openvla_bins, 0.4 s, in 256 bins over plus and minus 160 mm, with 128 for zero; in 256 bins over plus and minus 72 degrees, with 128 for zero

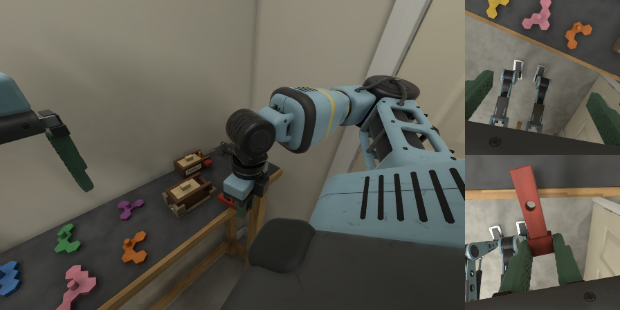R 32 131 430, 0 83 56, 56 -47 68, 25. L -218 58 171, 0 83 55, 58 -45 68, 110. Base. Camera 393, 0 -83 -55

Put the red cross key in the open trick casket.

98 126 138 128 143 138 30 128 128 128 128 128 128 255 128 128 128
